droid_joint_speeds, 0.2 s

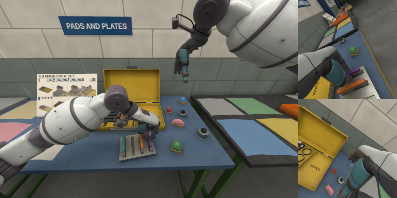R joints 132 45 -67 109 72 -98 58, 739 -154 1173, 0 0 -100, 100 0 0, 119, tips 21 -14 152, 30 130 154, 6 130 155. L joints 94 40 -55 124 78 -76 0, 595 -1 907, 1 0 -100, -28 96 -1, 0, tips 22 -44 153, 26 -69 155, 9 -54 80. Torso joints 325. Base. Camera 258 0 1302, 88 0 -48, 0 -100 0

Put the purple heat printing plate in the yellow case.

[0.00, 0.00, 0.00, 0.00, 0.00, 0.00, 0.00, 0.00, 0.000, 0.000, 0.000, 0.000, 0.000, 0.000, 0.000, 0.000, 0.000, 0.05, -0.01, 0.03, 0.00, 0.05, -0.05, 0.03, 1.00, 0.000, 0.000, 0.000, 0.000, 0.000, 0.000, 0.000, -0.010, -0.007, 0.000, 0.000, 0.000, 0.00]
